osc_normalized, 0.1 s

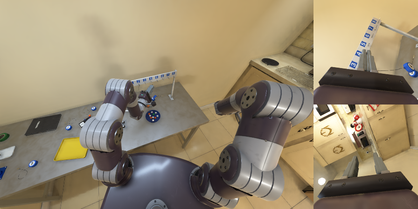R 443 -460 333, 36 -91 -19, 14 25 -96, 46. L 565 129 275, 94 -28 19, 13 -22 -97, 2. Base. Head 9 51. Camera 17 11 776, 62 9 -78, 15 -99 0

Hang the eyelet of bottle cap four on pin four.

[0.000, 0.000, 0.000, 0.000, 0.000, 0.000, 0.03, 0.000, 0.000, 0.000, 0.000, 0.000, 0.000, 1.00, 0.000, 0.000, 0.000, 0.000, 0.000]
